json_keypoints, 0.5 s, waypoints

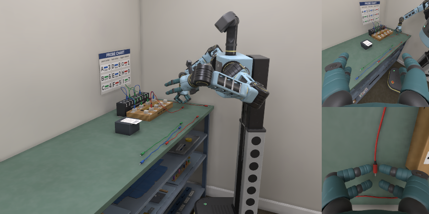R 290 -523 36, 0 0 -100, 91 -42 0, 11, tips 19 -13 109, 19 14 109, -19 14 109, -19 -14 109. L 361 460 392, 31 -86 -41, -94 -34 0, 112, tips 19 66 131, 19 -66 131, -19 -66 131, -19 66 131. Base. Camera 443 1759 685, 1 -96 -28, -100 -1 0
{"right": {"points": [290.4, -522.8, 156.1, 276.2, -516.2, 36.1, 304.6, -529.2, 36.1], "thumb": [18.6, -13.3, 109.1], "index": [18.6, 14.1, 109.0], "middle": [-18.6, 14.3, 108.9], "ring": [-18.6, -14.1, 108.9]}, "left": {"points": [323.5, 563.5, 440.7, 299.4, 437.9, 391.8, 423.1, 483.0, 392.3], "thumb": [18.6, 66.0, 131.1], "index": [18.6, -66.1, 131.1], "middle": [-18.6, -66.1, 131.1], "ring": [-18.6, 66.1, 131.0]}, "base": [0.0, 0.0, 0.000]}

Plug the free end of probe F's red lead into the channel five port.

{"right": {"points": [297.1, -508.0, 114.2, 284.4, -501.8, -5.8, 310.2, -513.6, -5.8], "thumb": [18.6, -12.1, 109.6], "index": [18.6, 12.0, 109.3], "middle": [-18.6, 12.1, 109.2], "ring": [-18.6, -11.9, 109.1]}, "left": {"points": [324.0, 563.6, 440.4, 299.7, 437.9, 391.7, 423.5, 483.0, 392.1], "thumb": [18.6, 66.1, 131.0]}}
